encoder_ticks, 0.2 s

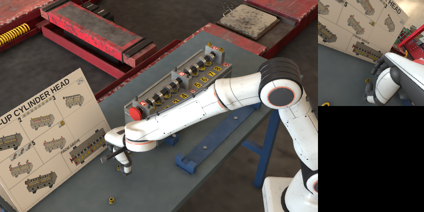R joints 2 24 104 -62 46 79, 678 -120 24, 0 0 -100, 55 -83 0, 17, tips 24 39 154, 24 94 157, 9 61 105, -14 58 94, -31 55 84. Torso joints 416. Base. Camera 478 805 1178, 5 -73 -68, -100 -7 0
2075,2326,3235,1341,2568,2946,17,24,39,154,24,94,157,9,61,105,-14,58,94,-31,55,84,416,0,0,2048

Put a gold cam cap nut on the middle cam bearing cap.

2075,2328,3236,1339,2564,2950,12,25,43,154,25,90,156,9,62,105,-14,58,93,-30,56,84,416,0,0,2048
